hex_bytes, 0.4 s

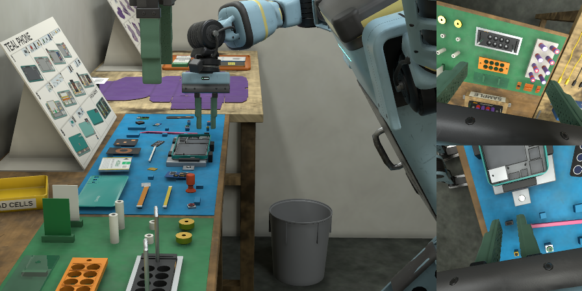R -30 447 1623, 0 97 -25, -100 1 4, 22. L -72 156 841, 0 100 0, -4 0 -100, 110. Base. Camera 477, 0 29 96, 100 0 0

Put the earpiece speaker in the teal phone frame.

80E7FA878800800800CCE800800800800800800000800800800
